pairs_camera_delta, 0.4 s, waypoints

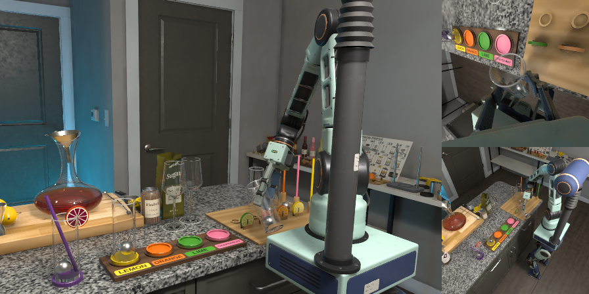R 131 169 1158, -36 92 -17, 43 32 84, 57. Base. Camera 1397, 2 -99 -16

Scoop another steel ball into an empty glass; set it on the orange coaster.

position x=-61 y=-7 z=-16 rotation rx=+6.5 ry=-13.4 rz=+17.4 grip=-10 | base forward=+0 left=+0 turn_left=+0.0
